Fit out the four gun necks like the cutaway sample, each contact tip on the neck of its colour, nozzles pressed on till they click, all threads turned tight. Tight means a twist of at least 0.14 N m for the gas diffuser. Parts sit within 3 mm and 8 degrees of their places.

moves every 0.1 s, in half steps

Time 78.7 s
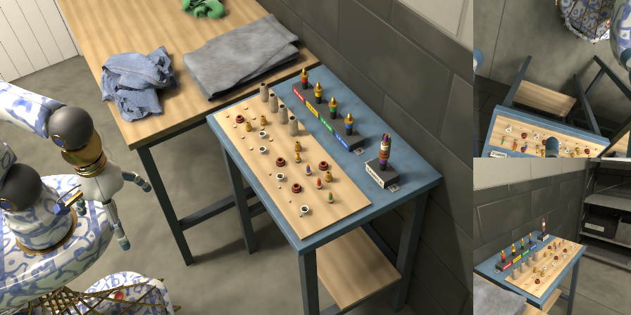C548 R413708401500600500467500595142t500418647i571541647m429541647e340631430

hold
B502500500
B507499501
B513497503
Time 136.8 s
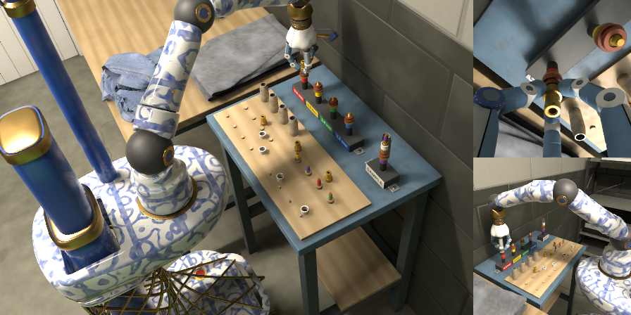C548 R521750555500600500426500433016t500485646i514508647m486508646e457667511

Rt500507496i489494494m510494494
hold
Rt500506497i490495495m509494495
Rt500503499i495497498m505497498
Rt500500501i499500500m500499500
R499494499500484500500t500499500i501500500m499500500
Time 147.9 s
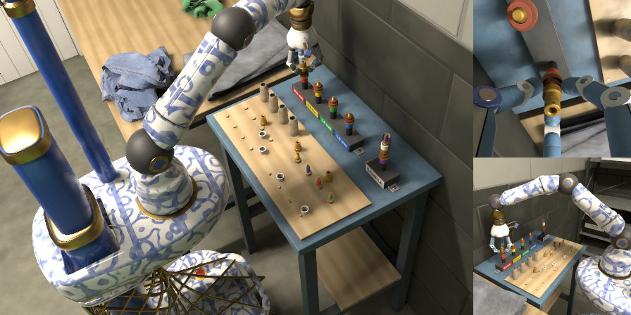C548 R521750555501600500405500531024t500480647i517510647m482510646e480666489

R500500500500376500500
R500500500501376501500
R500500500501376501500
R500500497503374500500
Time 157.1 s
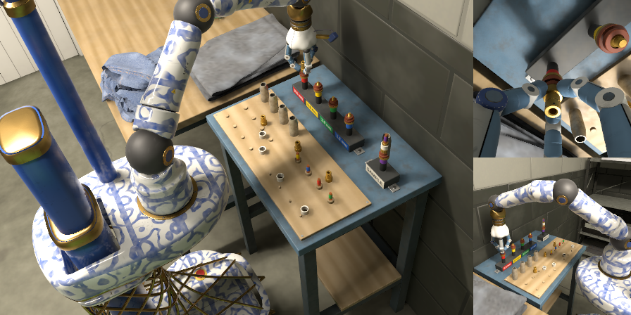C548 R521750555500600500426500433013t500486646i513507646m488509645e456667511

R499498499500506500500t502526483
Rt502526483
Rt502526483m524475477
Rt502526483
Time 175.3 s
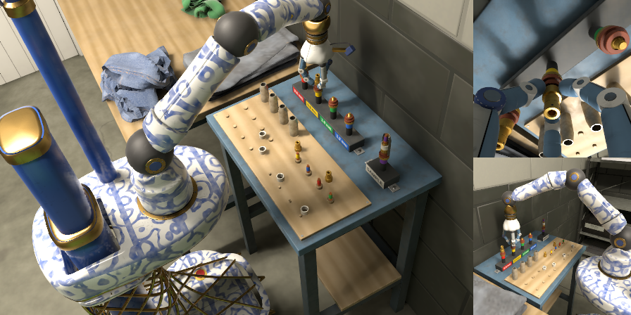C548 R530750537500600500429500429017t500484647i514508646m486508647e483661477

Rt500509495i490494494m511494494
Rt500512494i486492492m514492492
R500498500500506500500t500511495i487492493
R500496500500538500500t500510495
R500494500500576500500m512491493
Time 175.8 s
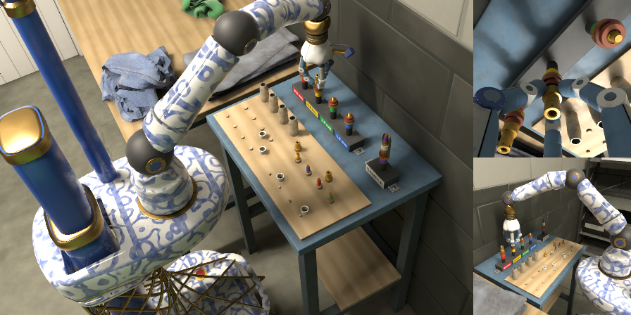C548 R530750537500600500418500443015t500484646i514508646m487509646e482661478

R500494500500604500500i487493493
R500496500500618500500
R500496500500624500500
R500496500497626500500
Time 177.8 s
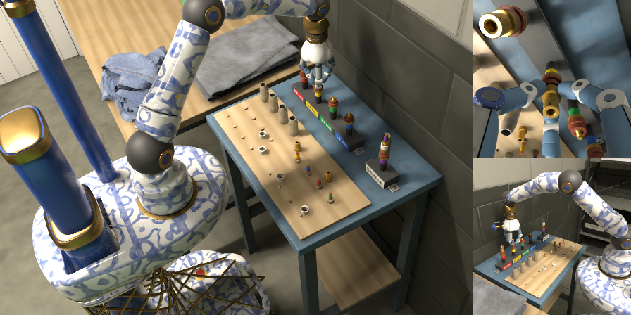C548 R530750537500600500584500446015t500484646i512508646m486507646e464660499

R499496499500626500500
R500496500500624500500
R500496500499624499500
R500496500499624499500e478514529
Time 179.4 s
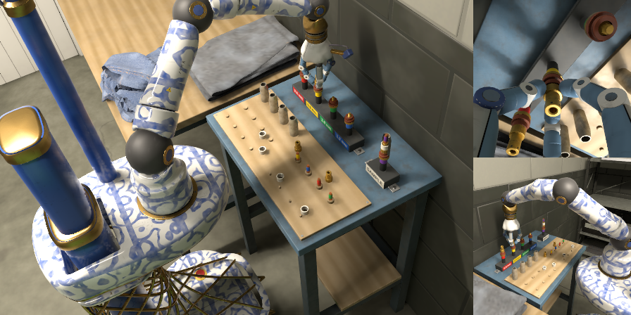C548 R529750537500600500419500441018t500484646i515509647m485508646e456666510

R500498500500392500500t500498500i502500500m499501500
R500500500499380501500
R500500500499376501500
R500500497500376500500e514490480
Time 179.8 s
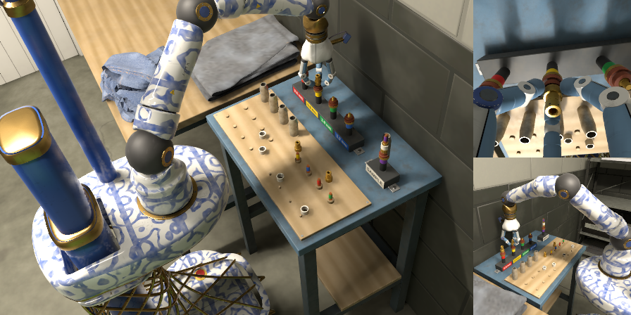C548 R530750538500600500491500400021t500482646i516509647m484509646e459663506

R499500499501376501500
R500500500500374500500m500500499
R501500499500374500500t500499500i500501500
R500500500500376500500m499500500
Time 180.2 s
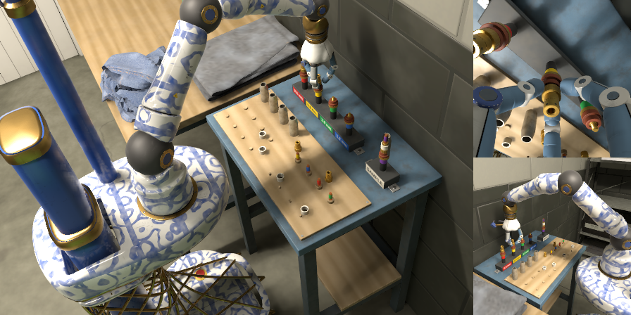C548 R530750537501600500565500424021t500482646i516509647m484509646e462660501

R500500500499376501500
R500500500499376501500i501500500
R500498500501374501500t500499500i501500500
R499498499501374501500
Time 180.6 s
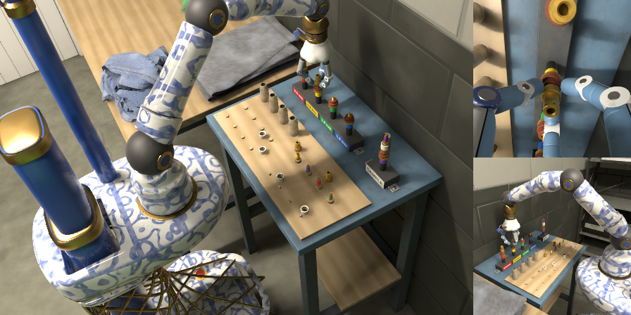C548 R530749537500600500599500515023t500481646i517510647m483509646e466659496

R500500497500376500500
R500500500500376500500
R500500500500376500500
R500500500500376500500
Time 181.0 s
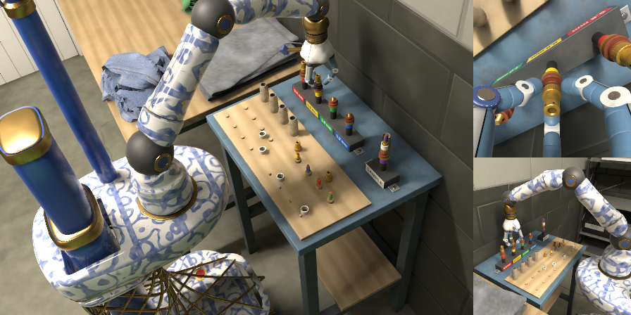C548 R530750537501600500551500586023t500480646i517510647m483509646e470658491

R500500500500376500500
R500500500499376501500e517502485
R500500500499374501500
R500500500500374500500
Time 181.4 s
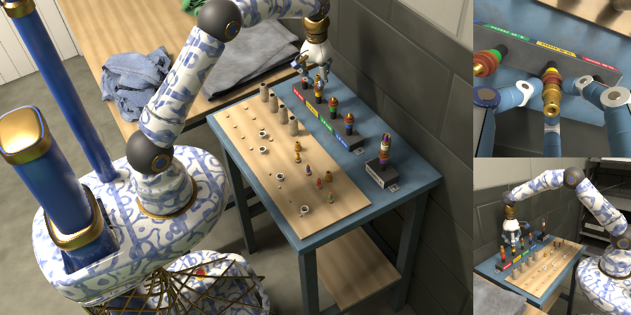C548 R530750538500600500464501593023t500480646i517510647m483509646e474658487

R501500499501376501500
R499500499501376501500
R500500500500376500500
R499500499501374499500
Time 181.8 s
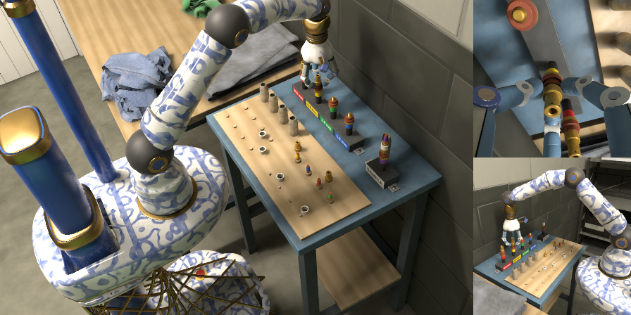C548 R530750537500600499405500530023t500480646i517510647m483509646e478659483

R500500500503374500500
R500500500501374501500
R500500500500376500500
R499500501501384499500
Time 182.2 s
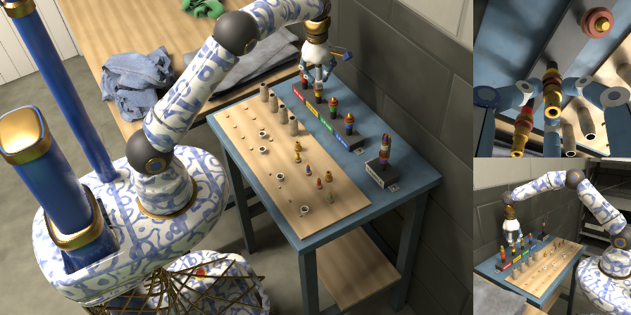C548 R530750537500600500417500445023t500480646i517510647m483509646e482661478

R500498500501424499500
hold
R500500500
hold
Rt500502500i498499500m502499500
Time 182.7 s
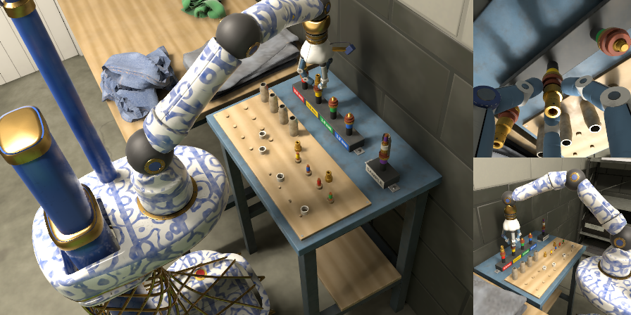C548 R530750537501600500431500427023t500480646i517510647m483509646e484662476

Rt500504500i496498500m503498500
Rm504498500
Rt500504500i495497500m504498500
Rt500501500i498499499m501500500
Rt500504498i493496496m506497497
Rt500508496i488494493m511494494
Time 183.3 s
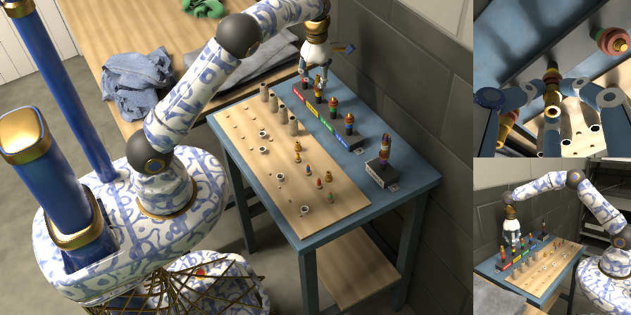C548 R530750537501600500431500427017t500484647i514508647m485508647e484662476

Rt500510495i486492492m514492492
R500500500500506500500
R499500499500538500500
R499500499499576501500
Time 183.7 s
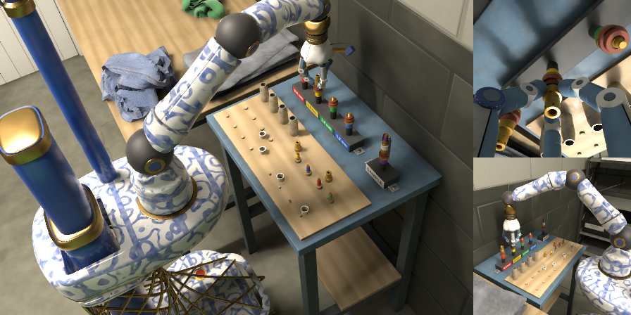C548 R530750537501600500428500430015t500485646i514508646m487508646e483661477

R499500499499604501500
R500498500499618501500m512493493
R499500499500624500500
R500500500500624500500
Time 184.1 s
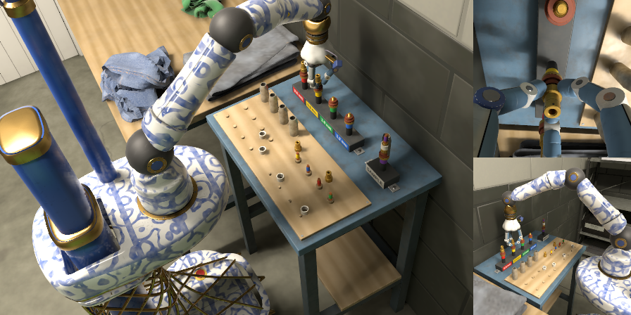C548 R530750537500600500400500510015t500484646i514507646m487507646e480660480

R500498500499624499500
R500500500497626500500
R499500499499626501500
R500500500500626500500
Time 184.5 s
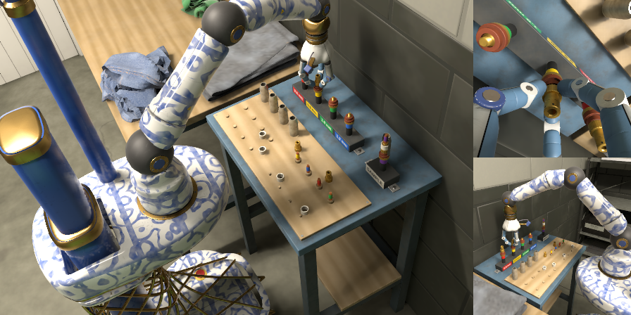C548 R529750537500600500446500584015t500485646i513507646m486507646e476658485

R500500500500624500500
R500500500500624500500
R500500500499626501500
R500498500499626501500
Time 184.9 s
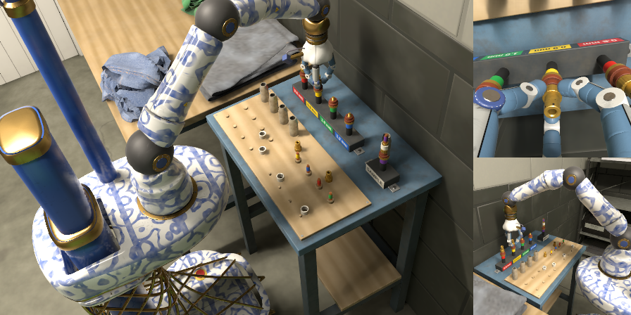C548 R529750537500600500532500595015t500485646i513507646m486508646e472658489

R500500500499626499500
R499500499499624499500
R499500499500624500500
R500500500500624500500
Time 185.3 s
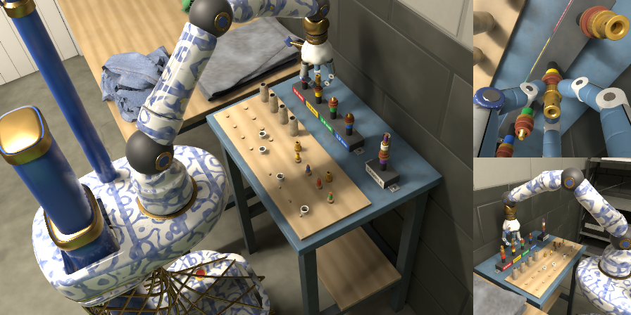C548 R529750537500600500594500534015t500485646i513507646m487508646e468658494

R500498500500624500500
R500500500499624499500
R499500499499624499500
R499498499499626499500
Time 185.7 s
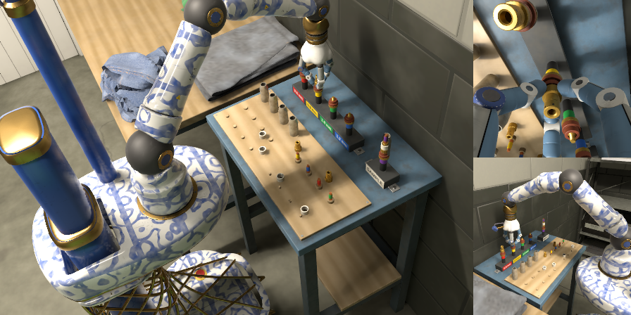C548 R529750537500600500586500448015t500485646i514507646m487508646e465659498

R500498500501626499500
R500500500501626499500
R500500500500624500500
R500498500500624500500
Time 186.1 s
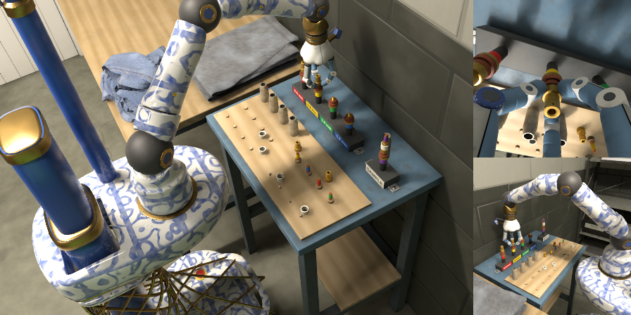C548 R529750537500600500512500401015t500485646i514507646m487508646e461661503

R499498499499624499500e478516529
R499498499499626499500i487494493m512492493
R500498500500626500500
R500500500500616500500
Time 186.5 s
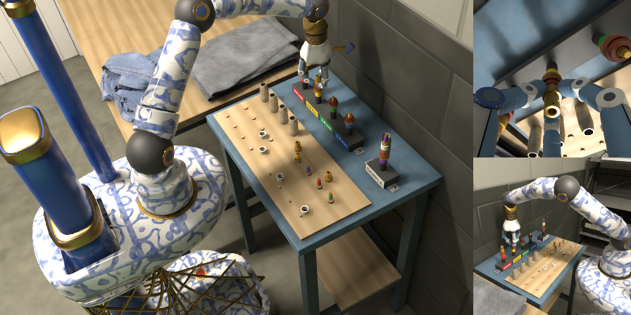C548 R529750537500600500430500429015t500484646i513507646m486507646e457664508

R500498500500574500500
R500498500500530500500
hold
hold
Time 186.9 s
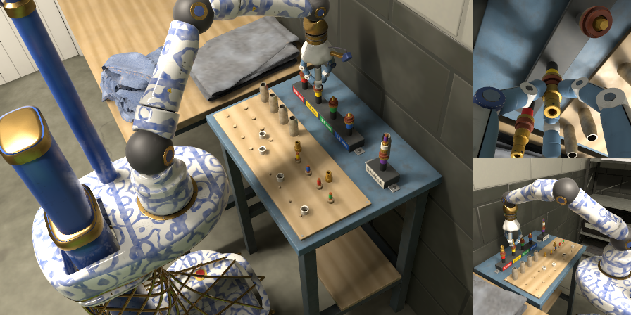C548 R529750537500600500410500456015t500485646i513508646m486507646e456666510

Rt500507496i491495495m509495495
R500498500500494500500t500503499i497498499m503498499
R500498500500464500500t500499500i501500500m499500500
R500498500500430500500t500499500i501501500m499501500
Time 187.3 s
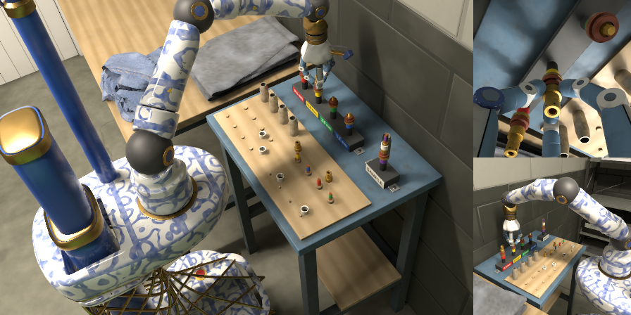C548 R529750537500600500415500447017t500484646i514509647m485507646e457665509

R499500499500402500500t500498500i502501500m499501500
R499500499500384500500
R500500500500376500500t500499500
R500500500500374500500
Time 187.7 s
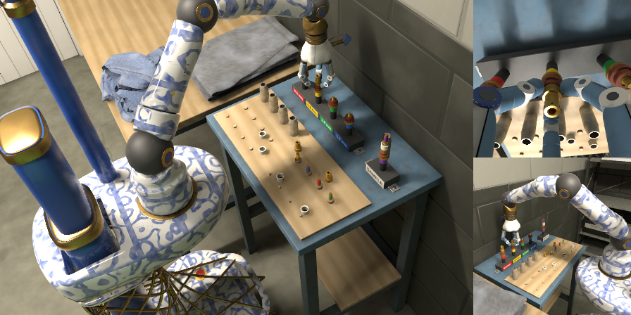C548 R529750537500600500488500401020t500482646i516510647m484508646e460662505

R501498499500376500500
R501498499500376500500
R500500500500376500500i501500500m499501500
R500500500500374500500e515492481
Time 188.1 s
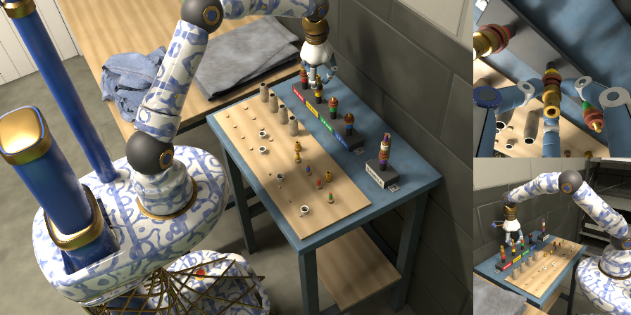C548 R529750537501600500570499429021t500481646i516510647m484508646e463660500

R500500500499374501500t500499500
R500500500500376503500m499501500
R500500500501376501500
R500498497501376501500
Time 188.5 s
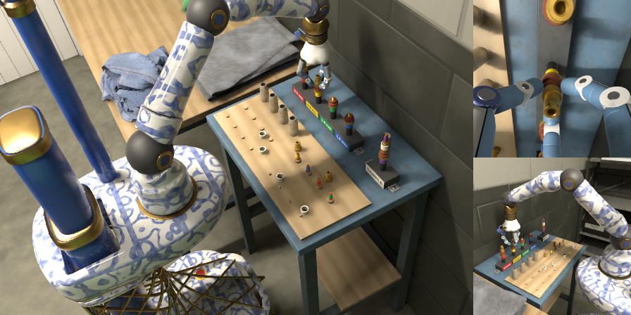C548 R529750537500600500600500500023t500481646i517510647m483509646e467659495

R499498499500376500500
R500500500500376500500
R500500500500376500500
R500500500500374500500
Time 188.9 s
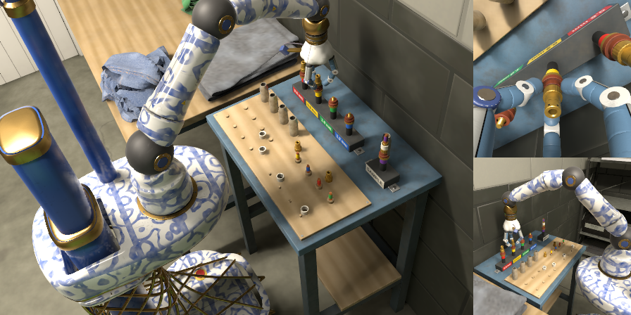C548 R529750537500600500554500584023t500481646i517510647m483510646e471658491

R500500500500374500500
R500500500501376501500
R500500500501376501500
R500498500500376500500
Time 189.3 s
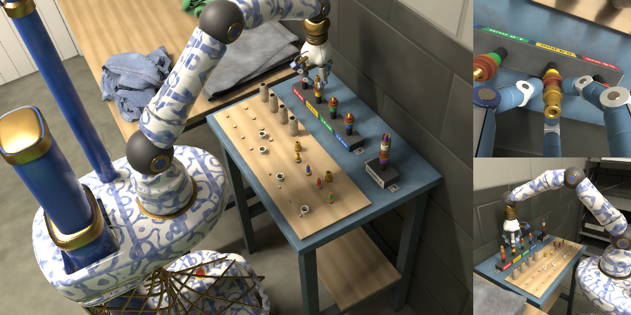C548 R530750537500600500467500594023t500481646i517510647m483510646e475658486

R500498500500374500500
R500500500500374500500e515504484
R500500500501376501500
R499500501501376501500
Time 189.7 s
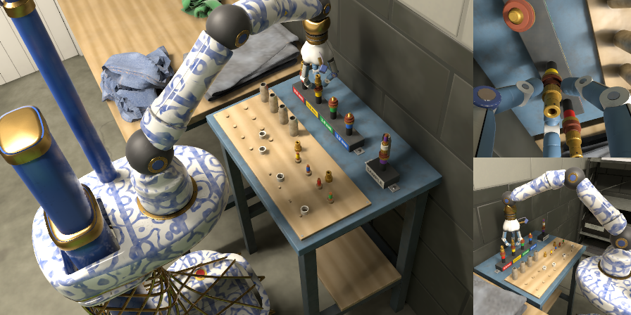C548 R529750537500600500406500533023t500481646i517510647m483510646e478659482

R500500500501376499500
R500500500501376499500
R499500499501376499500
R500500500501384501500
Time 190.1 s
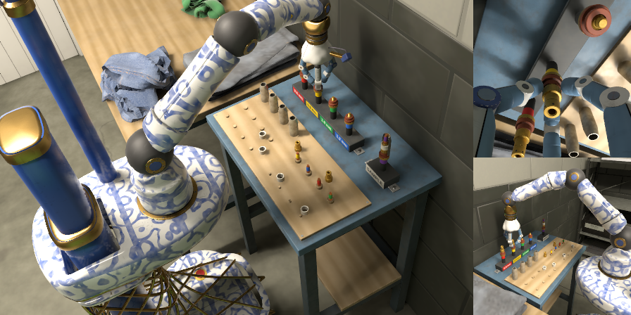C548 R530750537500600500415500447023t500481646i517510647m483510646e482661478

R500498500501424501500
R500498500500470500500
hold
hold
Rt500502500i497499500m502499500
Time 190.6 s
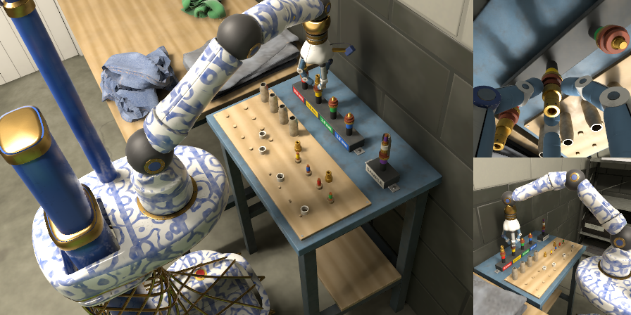C548 R530750537500600500429500429023t500481646i517510647m483510646e484662476

R500500500t500504500i495497500m504498500
hold
Rt500502500m504498500
Ri497498498m502499499
Rt500505498i493496496m505497497
Rt500508497i489493494m509495495
Rt500506497i491495495m507496496
R500500500500502500500
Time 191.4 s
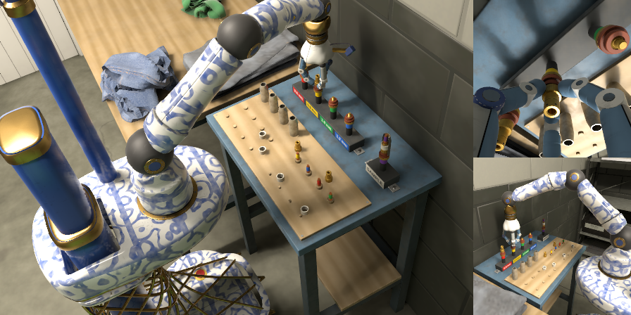C548 R530750537500600500429500430016t500484646i513508647m486508646e484662476

R500500500500514500500
R500500500500532500500i492494496
R500500500500568500500
R500500500500604500500
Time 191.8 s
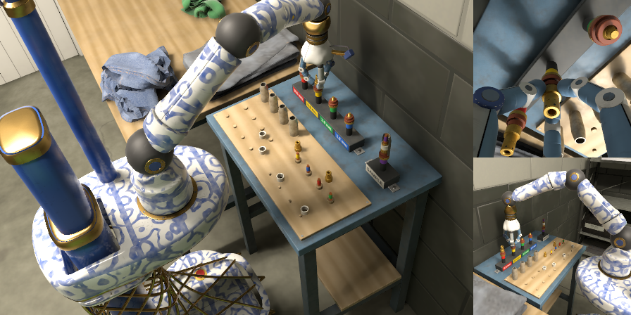C548 R530750537500600500414500449016t500484646i514507646m487508646e483661477

R500500500500622500500
R500500500499624501500t500507497i489496495m507494496
R500500500499624501500i488496495m508493496
R501500501497626500500t500508496i488496494m508492495
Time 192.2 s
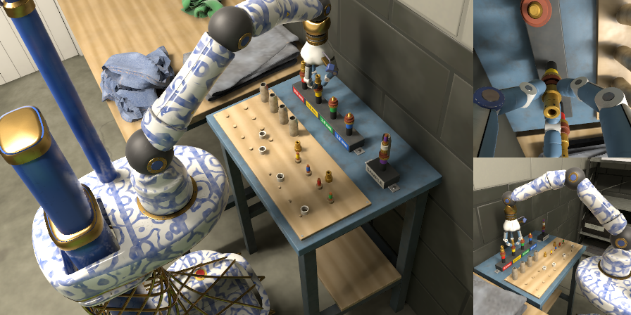C548 R529750537500600500403500523015t500484646i514506646m487508646e479659481

R500498500499626499500
R500500500499624499500
R500500500500624500500
R501500501500626500500
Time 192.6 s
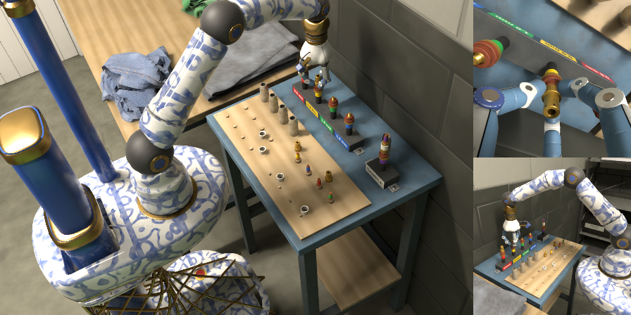C548 R529750537500600500468500595015t500484646i513507646m486508646e475658486

R501498499500626500500
R500498500499624501500
R501500499499624501500
R500500500500626500500
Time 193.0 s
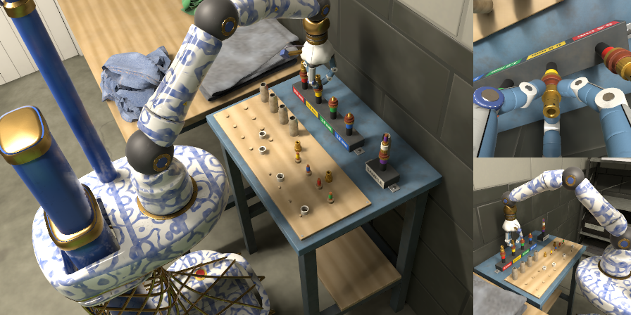C548 R529750537499600500554500584015t500484646i513507646m486508646e471658490

R500498500499626499500
R500498500499624499500
R500500500500624500500
R499498499500624500500e477506527
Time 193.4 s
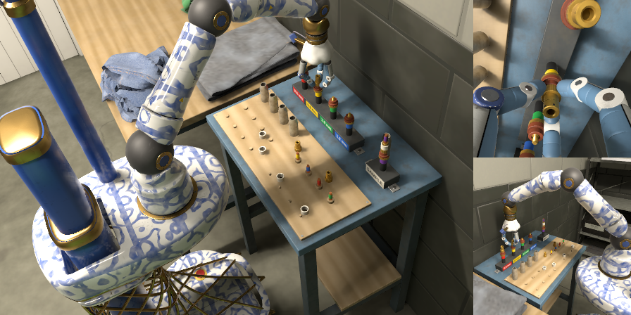C548 R530750537500600500600500509015t500484646i513507646m486508646e468659495

R500498500500624500500
R500498500499624499500
R499498499499626499500
R500500500500626500500
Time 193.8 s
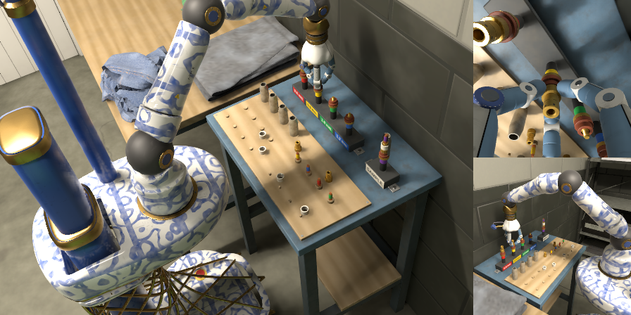C548 R530750537500600500569500428015t500484646i513507646m486508646e463660500

R500498500501624499500
R500498500501616499500
R499498501499574499500
R499498501500530500500
